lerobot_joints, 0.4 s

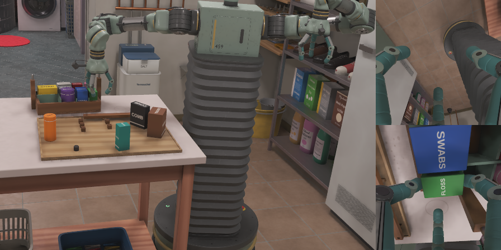R joints 113 117 -114 121 -140 117 -17, 188 -558 964, -4 -1 -100, -96 28 4, 65, tips 0 -32 146, 38 24 148, -38 22 146. L joints 113 58 -79 119 -119 141 -58, 368 286 1214, 0 0 -100, 34 -94 0, 92, tips 0 53 146, 47 -27 147, -46 -27 147. Torso joints 432. Base. Camera 2235 -373 1648, -92 10 -37, 7 99 8
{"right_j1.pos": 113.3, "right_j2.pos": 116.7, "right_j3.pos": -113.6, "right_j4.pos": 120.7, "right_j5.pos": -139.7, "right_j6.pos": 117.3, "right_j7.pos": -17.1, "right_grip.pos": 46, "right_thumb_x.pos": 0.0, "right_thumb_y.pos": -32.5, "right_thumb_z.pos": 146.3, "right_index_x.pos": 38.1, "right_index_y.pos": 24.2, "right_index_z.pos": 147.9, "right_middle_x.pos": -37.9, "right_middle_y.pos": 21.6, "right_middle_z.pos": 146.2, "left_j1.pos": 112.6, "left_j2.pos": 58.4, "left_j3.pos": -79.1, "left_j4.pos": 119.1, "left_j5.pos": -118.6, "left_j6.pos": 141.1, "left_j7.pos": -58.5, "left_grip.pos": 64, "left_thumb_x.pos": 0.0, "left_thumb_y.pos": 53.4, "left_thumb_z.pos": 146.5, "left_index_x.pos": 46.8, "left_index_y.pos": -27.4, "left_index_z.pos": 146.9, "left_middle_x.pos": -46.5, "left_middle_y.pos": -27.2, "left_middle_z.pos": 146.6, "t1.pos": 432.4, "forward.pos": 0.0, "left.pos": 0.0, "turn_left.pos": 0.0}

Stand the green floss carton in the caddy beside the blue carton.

{"right_j1.pos": 113.1, "right_j2.pos": 116.7, "right_j3.pos": -113.4, "right_j4.pos": 120.7, "right_j5.pos": -139.6, "right_j6.pos": 117.4, "right_j7.pos": -17.2, "right_grip.pos": 50, "right_thumb_x.pos": 0.0, "right_thumb_y.pos": -36.1, "right_thumb_z.pos": 146.4, "right_index_x.pos": 40.6, "right_index_y.pos": 25.7, "right_index_z.pos": 148.1, "right_middle_x.pos": -40.9, "right_middle_y.pos": 23.6, "right_middle_z.pos": 146.2, "left_j1.pos": 112.6, "left_j2.pos": 58.4, "left_j3.pos": -79.1, "left_j4.pos": 119.1, "left_j5.pos": -118.6, "left_j6.pos": 141.1, "left_j7.pos": -58.5, "left_grip.pos": 64, "left_thumb_x.pos": 0.0, "left_thumb_y.pos": 52.9, "left_thumb_z.pos": 146.4, "left_index_x.pos": 46.5, "left_index_y.pos": -27.2, "left_index_z.pos": 146.9, "left_middle_x.pos": -46.6, "left_middle_y.pos": -26.7, "left_middle_z.pos": 146.6, "t1.pos": 432.4, "forward.pos": 0.0, "left.pos": 0.0, "turn_left.pos": 0.0}
